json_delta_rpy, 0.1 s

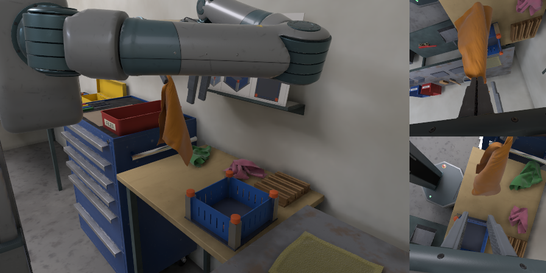R 460 -96 1214, -6 22 -97, 96 28 1, 42. L 446 69 1247, -5 -78 -62, 100 -5 0, 2. Base. Camera -32 -847 1428, 54 77 -36, 82 -57 1

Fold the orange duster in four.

{"right": {"position": {"x": 0.7, "y": -4.9, "z": -2.3}, "rotation": {"roll": 3.1, "pitch": 0.4, "yaw": -1.2}}, "left": {"position": {"x": -2.2, "y": 4.3, "z": 12.2}, "rotation": {"roll": 1.2, "pitch": -0.1, "yaw": 2.0}, "grip": 0.00}}
